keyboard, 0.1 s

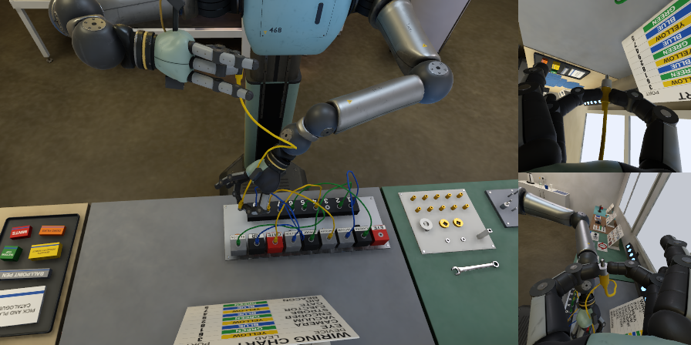R -8 346 462, 99 13 4, 8 -35 -93, 6, tips 0 -14 128, 23 77 145, 0 9 130, -23 84 143. L -12 744 399, -54 75 -37, 59 3 -81, 6, tips 0 14 129, 23 -78 145, 0 -10 131, -23 -77 145. Base. Camera 1049, 4 83 56, 100 -5 0

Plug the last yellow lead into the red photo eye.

R> d1 x6 L> d1 x6 B 0 20 -0.1
